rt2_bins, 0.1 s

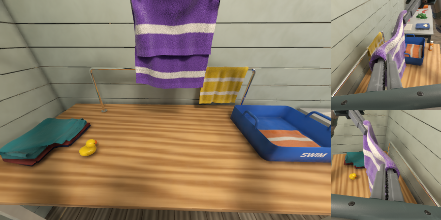R 603 -148 634, 37 85 -37, 92 -40 0, 3. L 604 83 633, 33 -87 -37, -93 -36 -1, 5. Base. Head 0 32. Camera 145 0 511, 85 0 -53, 0 -100 0

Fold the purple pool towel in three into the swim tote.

0 128 128 128 128 128 128 254 128 128 128 128 128 128 247 128 128 128 128 128
